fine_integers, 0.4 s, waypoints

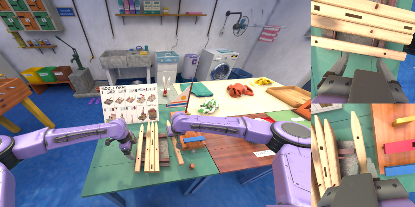R 500 -125 87, 26 3 -96, 12 -99 0, 25. L 436 111 65, -1 -24 -97, -100 3 0, 85. Base. Head -2 39. Camera 136 -4 655, 77 -3 -63, -4 -100 0
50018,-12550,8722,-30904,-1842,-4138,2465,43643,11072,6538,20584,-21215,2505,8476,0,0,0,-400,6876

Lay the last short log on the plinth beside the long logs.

47713,-8313,8109,-31203,368,-4184,0,43642,11108,6537,20580,-21216,2514,8476,1,0,4,-400,6876
